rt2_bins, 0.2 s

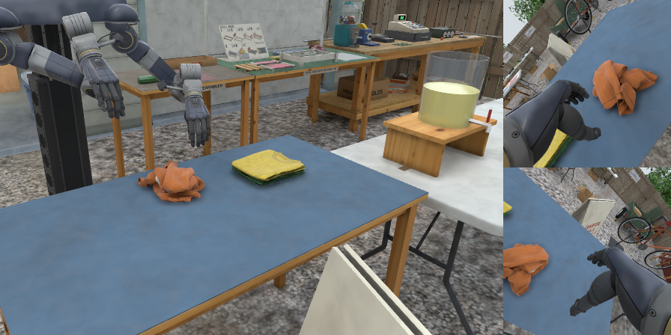R 528 -78 287, 0 0 -100, 100 0 0, 96, tips 15 -12 123, 21 106 124, 4 106 125, -13 107 122, -28 104 102. L 514 209 122, 6 -4 -100, -89 45 -7, 68, tips 15 -5 125, 21 -88 125, 4 -89 125, -12 -89 122, -28 -91 109. Base. Camera 1650 -597 639, -66 63 -41, 68 73 3

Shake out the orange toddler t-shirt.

0 128 128 128 128 128 128 0 128 128 128 128 128 128 128 128 128 128 128 128 128 128 128 129 126 125 116 110 121 95 128 127 128 128 129 128 128 129 128 128 129 128 128 129 128 128 128 128
